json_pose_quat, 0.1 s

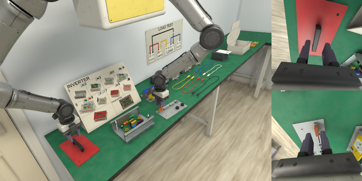R 13 -211 67, 0 0 -100, 99 -11 0, 22. L 164 285 80, -1 0 -100, 7 -100 0, 34. Base. Camera -550 444 694, 66 -55 -52, -68 -72 -10
{"right": {"position": [0.013, -0.211, 0.067], "rotation": [0.001, -0.743, -0.669, 0.001], "gripper": 0.022}, "left": {"position": [0.164, 0.285, 0.080], "rotation": [0.000, 0.999, 0.034, -0.004], "gripper": 0.034}, "base": [0.000, 0.000, 0.000]}

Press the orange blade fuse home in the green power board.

{"right": {"position": [0.014, -0.209, 0.042]}}
